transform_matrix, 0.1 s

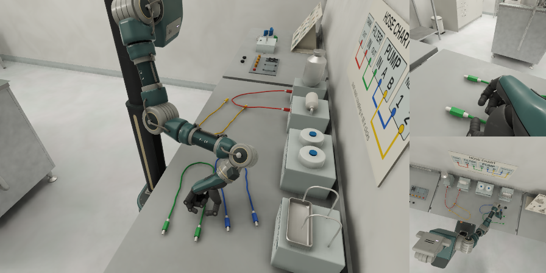R 394 -500 36, 7 -52 -85, -100 -9 -2, 11, tips 18 29 107, 17 66 108, 7 44 74, -10 40 66, -21 39 60. Base. Camera 544 -885 687, -25 73 -64, 95 32 -2
matrix: 0.070 -0.995 0.067 0.394 -0.851 -0.094 -0.517 -0.500 0.520 -0.020 -0.854 0.036; gripper: 0.011; thumb: 0.018 0.029 0.107; index: 0.017 0.066 0.108; middle: 0.007 0.044 0.074; ring: -0.010 0.040 0.066; little: -0.021 0.039 0.060
base: 0.000 0.000 0.000

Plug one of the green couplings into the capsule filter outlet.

matrix: 0.075 -0.996 0.049 0.393 -0.855 -0.090 -0.510 -0.502 0.513 -0.004 -0.859 0.031; index: 0.018 0.066 0.108; little: -0.022 0.039 0.059
